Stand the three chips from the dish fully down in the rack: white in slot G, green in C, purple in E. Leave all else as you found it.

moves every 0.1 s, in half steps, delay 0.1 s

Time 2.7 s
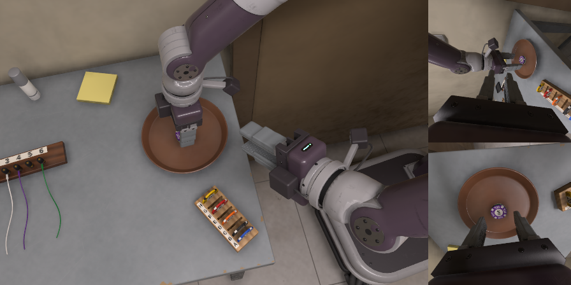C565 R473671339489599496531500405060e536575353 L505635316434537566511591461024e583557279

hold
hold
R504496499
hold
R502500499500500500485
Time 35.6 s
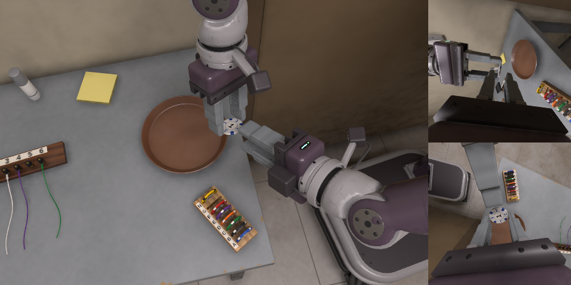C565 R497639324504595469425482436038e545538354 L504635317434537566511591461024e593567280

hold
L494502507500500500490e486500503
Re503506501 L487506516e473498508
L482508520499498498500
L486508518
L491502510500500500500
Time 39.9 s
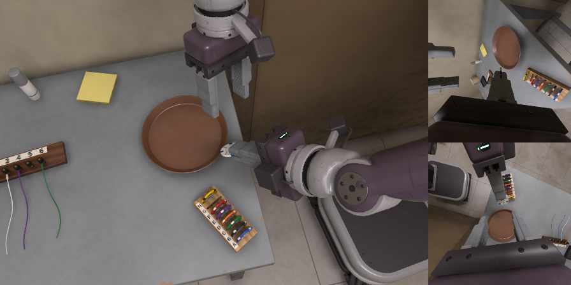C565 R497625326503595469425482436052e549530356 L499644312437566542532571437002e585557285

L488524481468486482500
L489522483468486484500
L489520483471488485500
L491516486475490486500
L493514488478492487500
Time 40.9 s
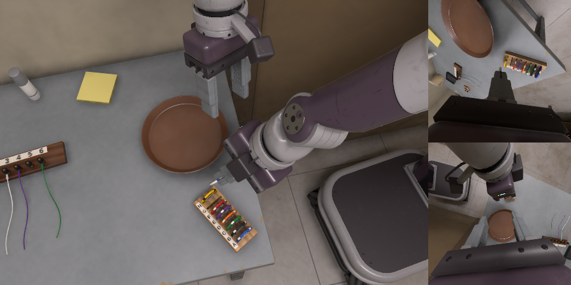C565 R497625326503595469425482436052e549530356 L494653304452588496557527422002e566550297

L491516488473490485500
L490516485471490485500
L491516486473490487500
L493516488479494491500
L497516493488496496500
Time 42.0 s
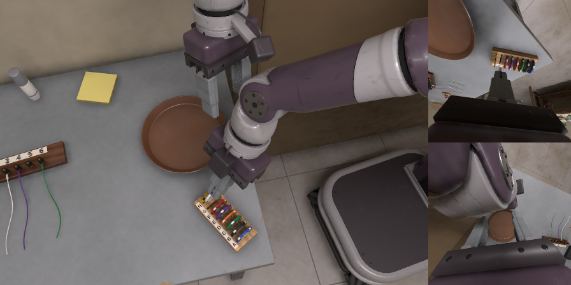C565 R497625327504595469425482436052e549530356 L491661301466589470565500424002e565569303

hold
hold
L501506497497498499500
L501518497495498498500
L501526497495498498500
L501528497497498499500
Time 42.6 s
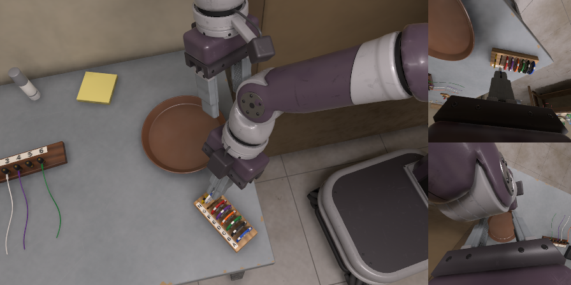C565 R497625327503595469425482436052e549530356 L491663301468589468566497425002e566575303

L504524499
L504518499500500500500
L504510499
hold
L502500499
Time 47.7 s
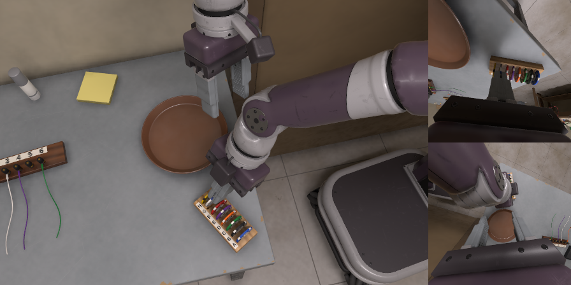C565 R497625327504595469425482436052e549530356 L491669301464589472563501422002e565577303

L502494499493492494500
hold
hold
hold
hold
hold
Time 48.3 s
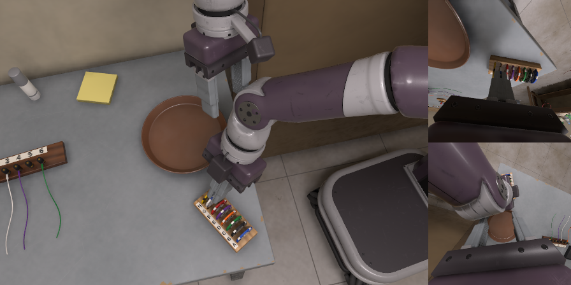C565 R497625327504595469425482436052e549530356 L490669301468589468567496425002e566582303

hold
L503498497
hold
hold
L503498497
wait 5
L504500500504506505500
L507502502507512508500
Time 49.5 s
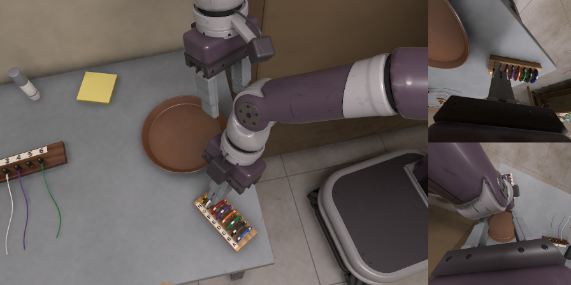C565 R497625327504595469425482436052e549530356 L490669300467589469565498424002e566580303

L507500502507510506500
hold
L504498499
hold
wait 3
L501496497497492497500
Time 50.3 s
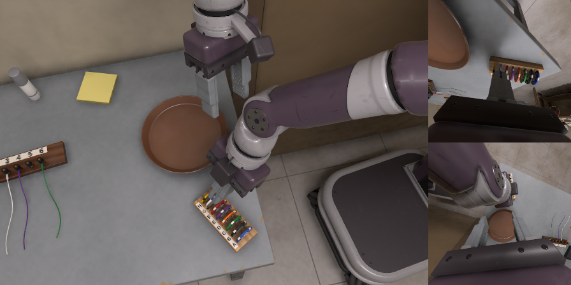C565 R497625327504595469425482436052e549530356 L491670301463589473562501422002e565576302

L501494497493488492500
L504494499493490494500
hold
hold
hold
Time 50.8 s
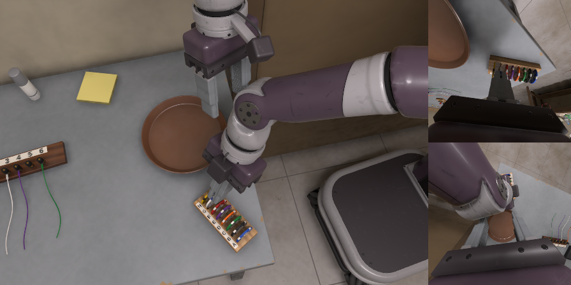C565 R497625327504595469425482436052e549530356 L491669301469589467567496426002e566582303

hold
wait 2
L502504499
L503510497
L503508497
hold
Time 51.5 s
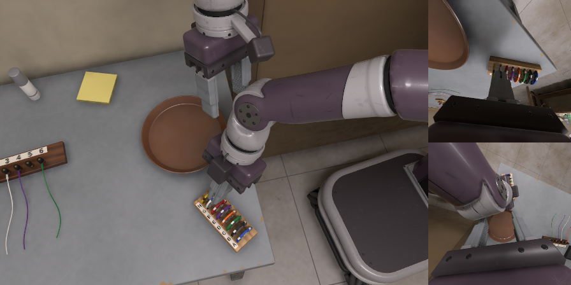C565 R497625327504595469425482436052e549530356 L491670300469589467567496426002e567584303

hold
hold
L504504500501502502500
L504508499
L504508499503502501500
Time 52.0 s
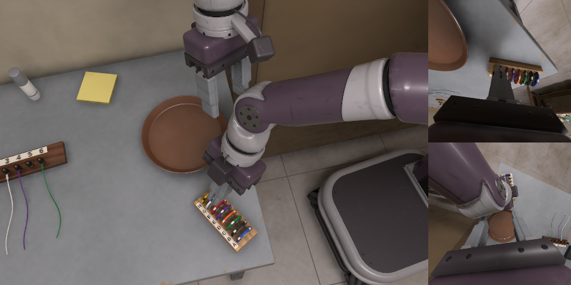C565 R497625327504595469425482436052e549530356 L490672301468589468566497425002e567585303

L504504499
hold
L504498499501500502500
hold
hold
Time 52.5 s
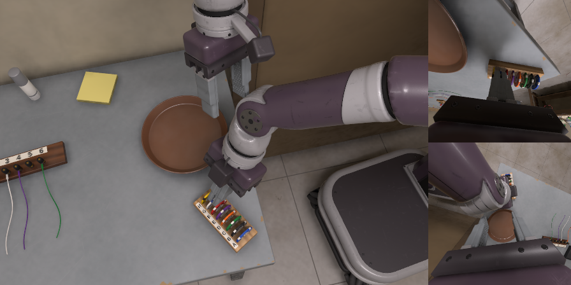C565 R497625327504595469425482436052e549530356 L490673301467589469566498425002e567585303

L504498499500500500510
L504498499500500500505
hold
hold
L504494499
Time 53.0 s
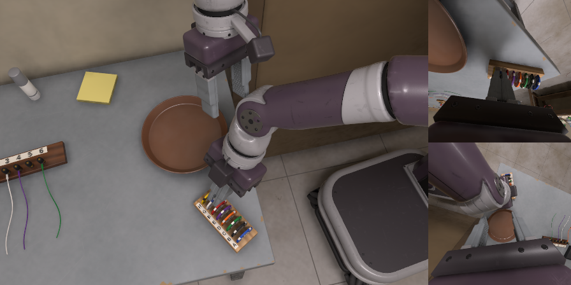C565 R497625327504595469425482436052e549530356 L491673301467589469566498425004e567585303

L504484499
L504470499
L504452499
L507440497500500500540
L526436494500500500540
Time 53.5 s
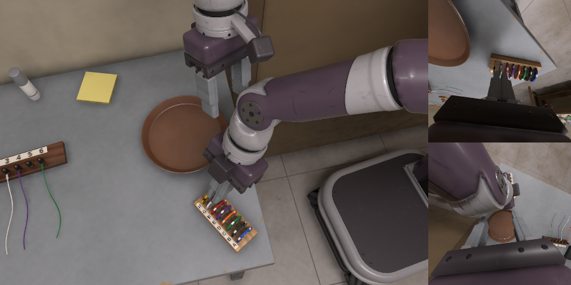C565 R497625327504595469425482436052e549530356 L491664300467589469566498425025e565573303

L544438492500500500525
L547452493
L536468493
L520484497
L509494496
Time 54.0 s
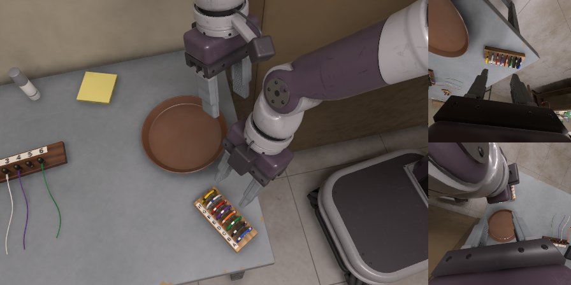C565 R497625327504595469425482436052e549530356 L499654299466589469566499425050e567555303

L504498499
hold
hold
hold
hold
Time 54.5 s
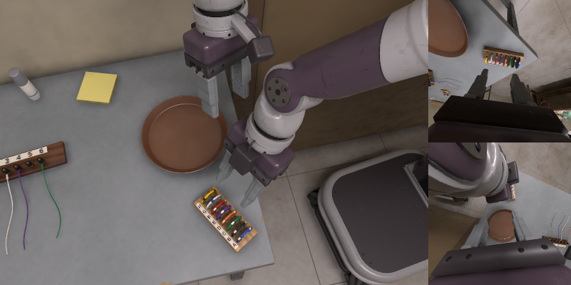C565 R497625327504595469425482436052e549530356 L499654299467589469566498425050e567555303

hold
hold
hold
hold
hold
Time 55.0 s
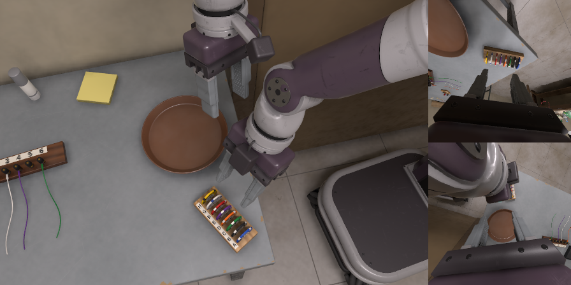C565 R497625327504595469425482436052e549530356 L499654299467589469566498425050e567555303

done
